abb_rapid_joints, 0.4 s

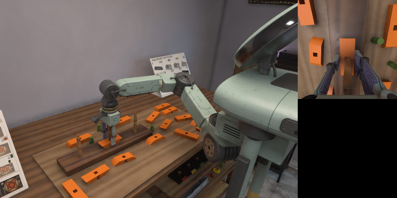R joints 31 109 -84 105 -71 90 -13, 663 194 65, 0 0 -100, 100 -3 0, 37. Torso joints 589. Base. Camera -35 686 654, 63 -66 -41, -71 -71 6
MoveAbsJ [30.9,108.6,-84.3,104.6,-70.7,90.4,-13.4], vmax, fine, tool0;
g_MoveTo 37.2;
Set_torso [588.8];
Set_base [0.0,0.0,0.0];

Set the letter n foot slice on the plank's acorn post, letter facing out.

MoveAbsJ [30.9,108.6,-84.3,104.7,-70.7,90.4,-13.3], vmax, fine, tool0;
g_MoveTo 58.4;
